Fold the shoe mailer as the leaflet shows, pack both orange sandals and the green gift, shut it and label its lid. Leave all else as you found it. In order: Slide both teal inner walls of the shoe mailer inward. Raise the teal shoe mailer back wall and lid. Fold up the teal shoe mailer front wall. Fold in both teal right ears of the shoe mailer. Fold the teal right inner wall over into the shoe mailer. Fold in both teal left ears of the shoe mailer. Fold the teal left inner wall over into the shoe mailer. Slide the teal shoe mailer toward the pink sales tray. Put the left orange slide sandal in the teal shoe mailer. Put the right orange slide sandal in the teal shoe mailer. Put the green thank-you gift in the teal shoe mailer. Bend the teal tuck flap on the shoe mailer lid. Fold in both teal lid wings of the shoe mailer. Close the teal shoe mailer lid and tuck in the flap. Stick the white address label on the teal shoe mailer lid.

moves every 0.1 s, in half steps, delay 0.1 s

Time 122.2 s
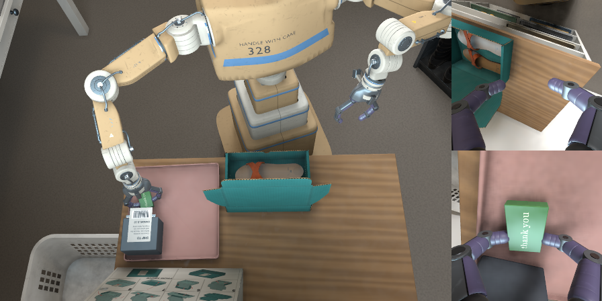C565 R394850364505598483595501531040t500470631i500526630e382752423 L566798408472593475591534523059t500538636i500462638e628740455

R501474504t500503499i500496499
R504440509
R510410519t500507497i500490496
R522408543t500512495i500483492
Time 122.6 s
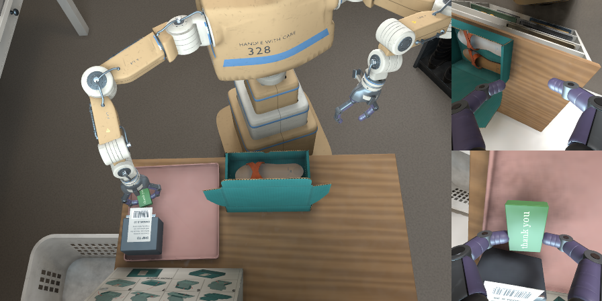C565 R394841365505598482595501531041t500469631i500527630e381751426 L566798408472593475591534523059t500538636i500462638e628740455

R537422560502502500500t500513495i500482492
R568434552502504500500t500511495i500483494
R598444530502506500500t500510495i500486496
R616454514502508500500t500508496i500488497e534464446
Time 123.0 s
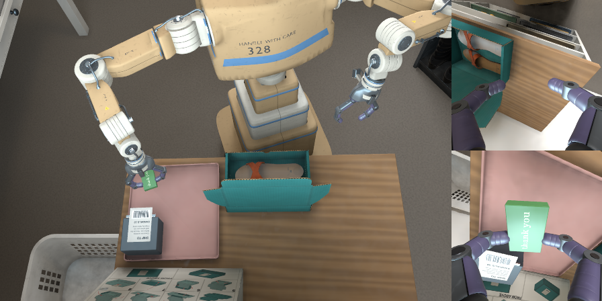C565 R404826375504598482596501529039t500471630i500526630e376749433 L566797408472593475591534523059t500538636i500462638e628740455

R622460507502508499500t500507497i500489497e547456433
R624466506502508499500t500505498i500490497e561448426
R626470506502510499500i500491498e574440425
R625476504500510498500t500504499i500492498e587438429
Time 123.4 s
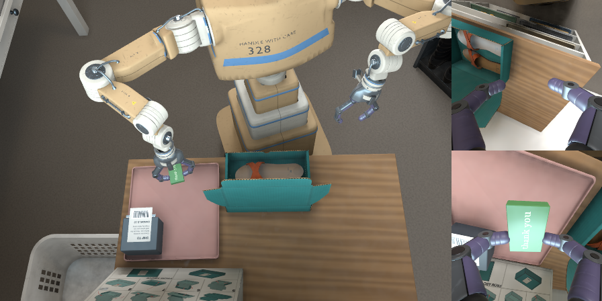C565 R430819376503598482597501523040t500471630i500527631e385741421 L566798408472593475591534523059t500538636i500462638e628740455

R623480503500508498500i500493498
R625486502500508498500
R628492500502508499500t500504499
R628498500500508498500
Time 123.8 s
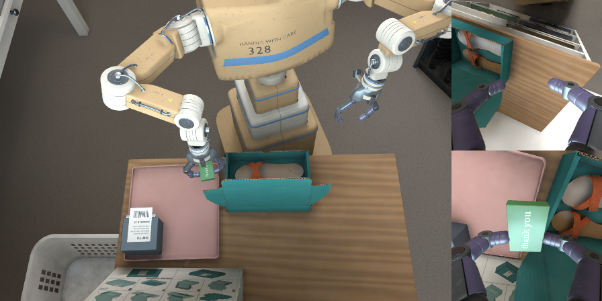C565 R456816376502598482599501516040t500470630i500527631e404730407 L566798408472593475591534523059t500538636i500462638e628740455

R626502500500508498500i500494498e623490460
R626510500499510498500
R620516497498510500500
R616528496499508498500
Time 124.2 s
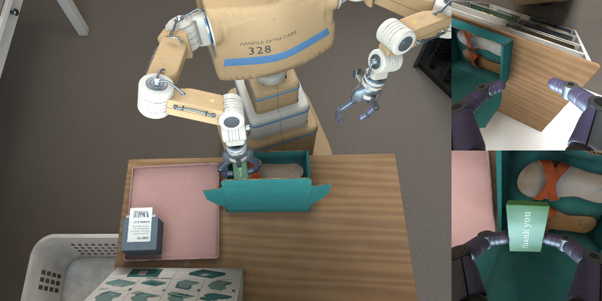C565 R479817375501598483599501510040t500470630i500527631e431728398 L566798408472593475591534523059t500538636i500462638e628740455

R614542497499508498500
R601558498499508498500
R591574498498508500500
R569594496498508500500e590572512
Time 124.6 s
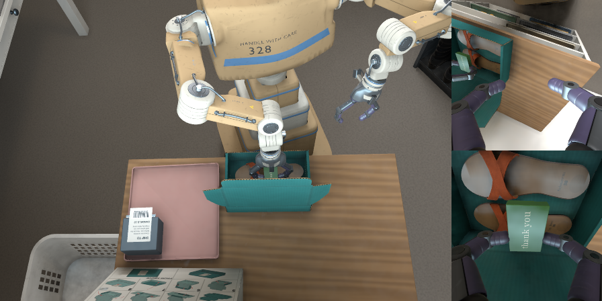C565 R506828374499599483600501503040t500470630i500527631e455736396 L567798408472593475591534523059t500538636i500462638e628740455

R544602496499508498500e563580513
R521580497
R502544499
R494518499
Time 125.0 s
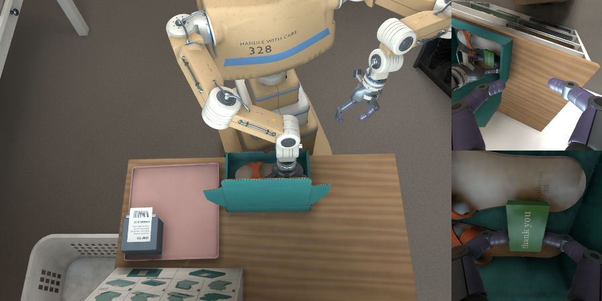C565 R515846373499599483600501498040t500470630i500527631e470750399 L567798408472593475591534523059t500538636i500462638e628740455

R494506501
R496500501498500500500
hold
hold
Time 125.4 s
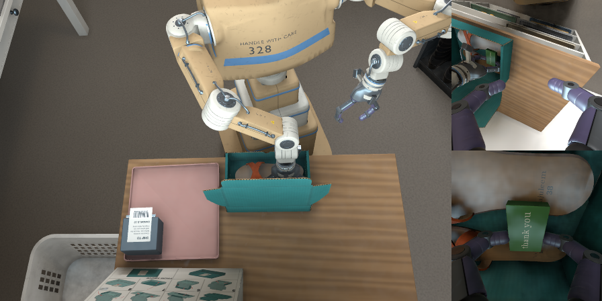C565 R515848373499598482600500498040t500470630i500527631e470752399 L567798408472593475591534523059t500537636i500462638e628740455

hold
Ri500493498
R496498501
R493500502
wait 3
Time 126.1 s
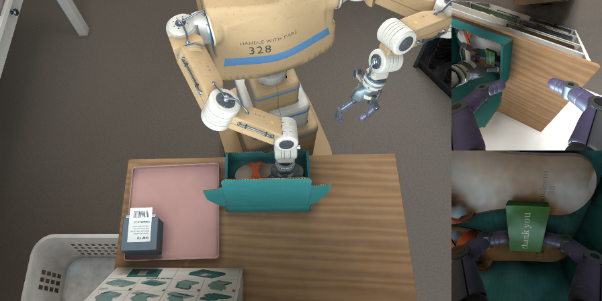C565 R514848373499598482600500498040t500470630i500527631e470752399 L567798408472593475591534523059t500537636i500462638e628740455

R493496502t500502499i500497499
R493492502t500499500i500500501
R495488503t500497500i500502500
R498484501t500496502i500504500
R498472501t500493506i500510505
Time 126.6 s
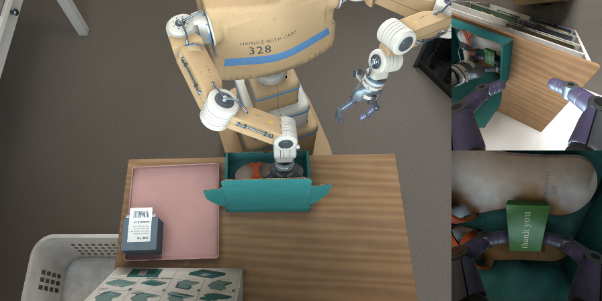C565 R514847373499598482600500498043t500469630i500528632e469752399 L567798408472593475591534523059t500537636i500462638e628740455

R497456503500496500500t500495505i500508505
R491420504496468501500t500498503i500505504
R482390506493436502500i500501501
R463378507491422502500t500501500
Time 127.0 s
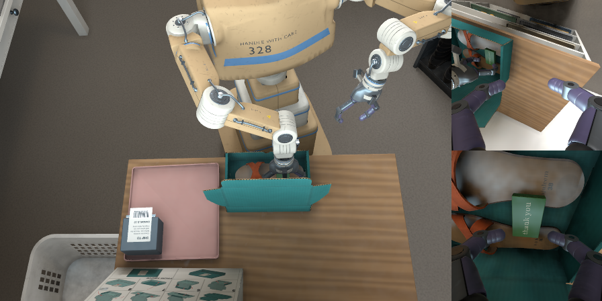C565 R513837374501598481600501508058t500462635i500537636e466744398 L567798408472593475591534523059t500538636i500462638e628740455

R444378509491418502500e404406503
R421392510491418504500e384414513
R406408512491418504500t500499501
R389428514491418504500
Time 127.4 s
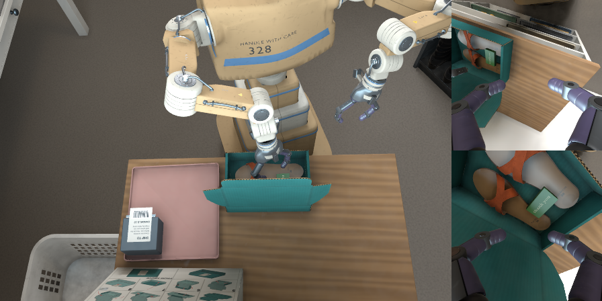C565 R503813375512597477579505561057t500464635i500537637e445725398 L567798408472593475591534523059t500538636i500462638e628740455

R387446516493422502500
R425472512497450503500
R469488507500480502500
hold
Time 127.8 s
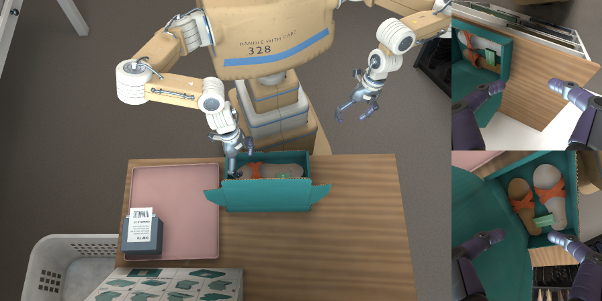C565 R483802378522595479540511591058t500463636i500537637e418720405 L566797408472593475591534523059t500538636i500462638e628740455

hold
hold
R500498502
B500499496
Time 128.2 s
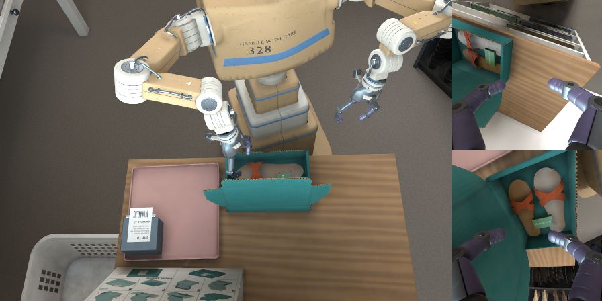C565 R482802378521596480539511592058t500463636i500537637e417720405 L566798408472593475591534523059t500537636i500462638e628740455

B500498483
B500496465
B500494449
B500493440
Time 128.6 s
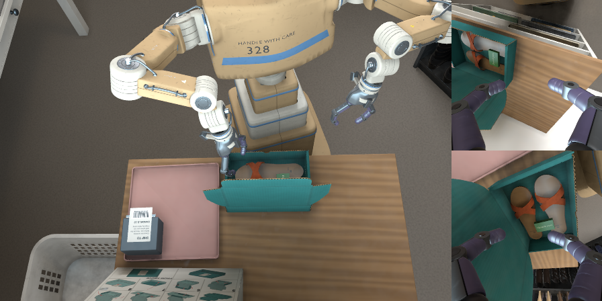C565 R478802378520596479542511590058t500463636i500537637e412720409 L563798406471593476592534520059t500538636i500462638e625740448

B500493437
B500493439
B500494450
B500496467
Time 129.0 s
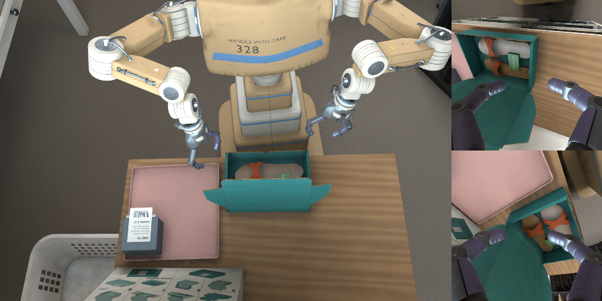C565 R453802385516596476559510580058t500463636i500537637e396720427 L541798396467593482594534502059t500538636i500462638e612740427

B500498484
hold
hold
hold
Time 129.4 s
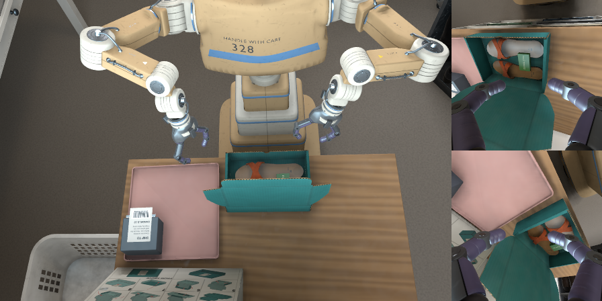C565 R445802389515596475563510577058t500463636i500537637e391720434 L534798394466593484594534496059t500538636i500462638e607740420

hold
R506476468472472487500i500500501 L468528505503502505500e485502492
R514454435447444473500 L437558505508502510500e471512483
R518448420434430465500 L420572507510502511500e459530473
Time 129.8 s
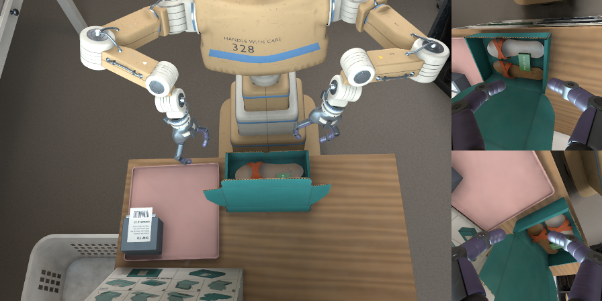C565 R446800386520593470558514580058t500463637i500537637e388721435 L533800394465592485594535496059t500538636i500462638e606740420

R521448416430430464500 L420574505507504512500
R527450414429432464500 L425574504507504512500
R538454413429432464500 L429576505507502512500
R550466415429432464500 L431580506507502514500
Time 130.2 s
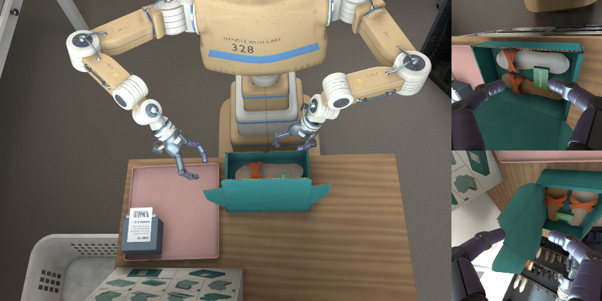C565 R453790368560564453521544587058t500463637i500537637e374736443 L516816395458590492591542496059t500538636i500462638e597749415

R561478428431438469500 L435580505507502514500
R577490455443460480500 L439586506509502513500
R584498486452488492500e541534459 L447584508507502512500
R571500503438504501500 L467562519504502509500
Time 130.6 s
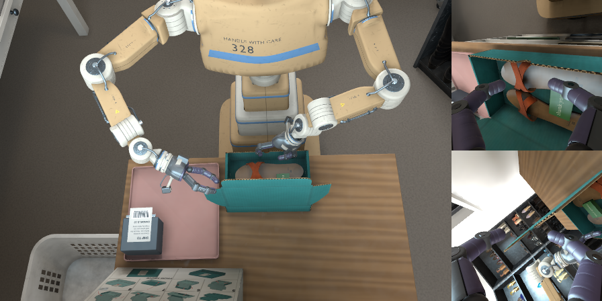C565 R465785353588530463500577564058t500463637i500537637e381749433 L501833395450587499587550498059t500538636i500462638e587763413

R549502512417508502500 L489536526
R523504516417506502500 L499516520
R508504518430502501500
R502508519438498499500
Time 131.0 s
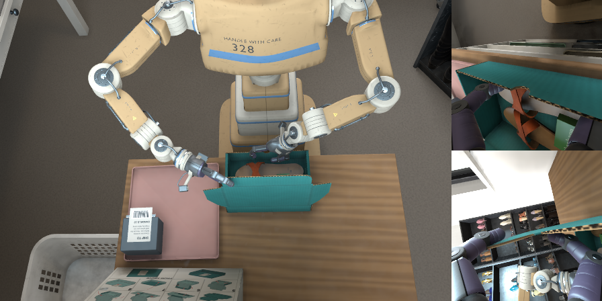C565 R476785354587509451500598519058t500462637i500537637e383756431 L497843399447585501585553498059t500538636i500462638e585771414

R502512517440496500500 Lt500500501
R502518517444494501500
R502522515450494502500t500502500
R501528513458494504500i500504501
